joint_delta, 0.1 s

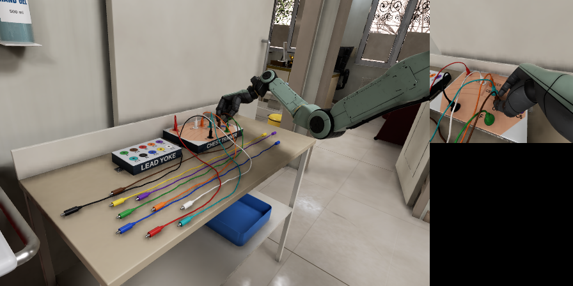R joints 5 40 70 42 -84 -5, 765 124 75, -21 55 -81, 95 32 -3, 4, tips 20 41 148, 21 74 150, 8 54 75, -14 51 67. Torso joints 548. Base. Camera -113 749 424, 76 -52 -40, -53 -85 9

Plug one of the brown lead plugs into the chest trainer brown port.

R505491575458452509503t500497500i500501500m500500503r500499502 B500500500
